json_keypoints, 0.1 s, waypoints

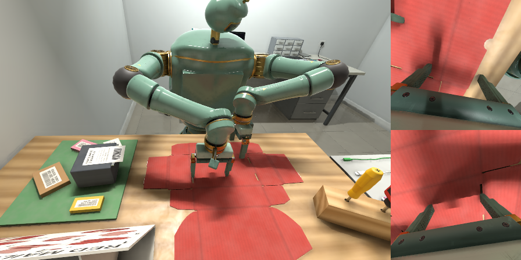R 546 -50 16, 0 -1 -100, 0 -100 1, 109. L 414 84 19, 6 2 -100, -100 -6 -6, 110. Base. Camera 946 -166 498, -80 11 -59, 9 99 5
{"right": {"points": [546.0, -48.3, 135.7, 546.0, 14.7, 14.9, 545.4, -114.6, 16.7]}, "left": {"points": [406.2, 81.5, 138.5, 349.1, 80.1, 14.5, 478.7, 87.3, 23.0]}, "base": [0.0, 0.0, 0.000]}

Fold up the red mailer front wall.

{"right": {"points": [545.9, -48.8, 130.5, 545.8, 14.2, 9.4, 545.1, -115.8, 11.5]}, "left": {"points": [406.2, 81.6, 131.5, 349.1, 80.7, 7.6, 478.7, 86.3, 16.0]}, "base": [0.0, 0.3, 0.001]}
